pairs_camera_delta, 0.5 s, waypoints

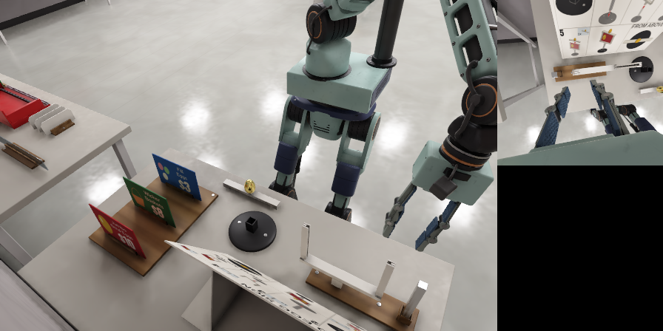R 302 129 613, -15 77 61, -90 -37 24, 50. Base. Camera 1513, -8 -73 -68

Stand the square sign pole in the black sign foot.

position x=+32 y=+33 z=-24 rotation rx=-13.2 ry=+9.3 rz=+3.6 | base forward=+0 left=+0 turn_left=+0.0
